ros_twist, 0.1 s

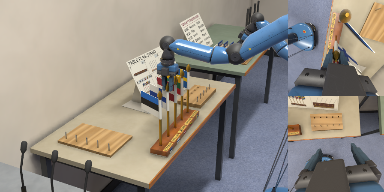R 464 -335 1094, 42 -13 -90, 2 -99 15, 94. L 680 285 1060, -3 1 -100, 100 -1 -3, 24. Base. Camera 23 2106 1865, 36 -84 -40, -92 -39 -1

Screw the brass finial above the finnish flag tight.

right_twist: {linear: {x: 0.000, y: 0.000, z: 0.000}, angular: {x: 0.00, y: 0.00, z: 0.00}}
right_gripper: {position: 0.094}
left_twist: {linear: {x: 0.000, y: -0.003, z: -0.001}, angular: {x: -0.06, y: 0.02, z: -2.09}}
left_gripper: {position: 0.000}
cmd_vel: {linear: {x: 0.000, y: 0.000}, angular: {z: 0.00}}
